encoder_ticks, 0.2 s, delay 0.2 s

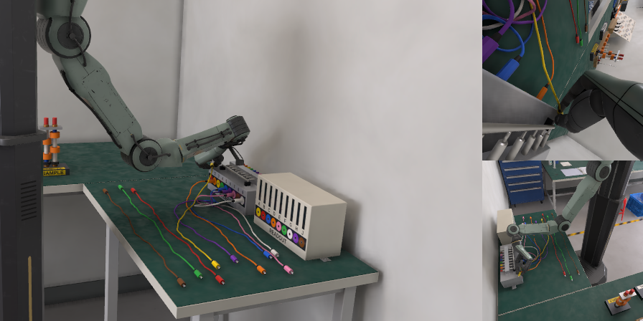R joints 20 29 76 54 -100 -158, 712 -29 96, 75 35 -57, -56 78 -26, 1, tips 17 41 149, 21 69 150, 8 53 82, -13 50 73. Torso joints 640. Base. Camera -918 -1265 663, 80 54 -26, 58 -81 8
2275,2382,2915,2657,909,245,1,17,41,149,21,69,150,8,53,82,-13,50,73,640,0,0,2048

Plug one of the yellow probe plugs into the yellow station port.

2271,2366,2965,2661,894,281,0,24,68,139,26,46,141,8,53,79,-13,51,70,639,0,0,2048
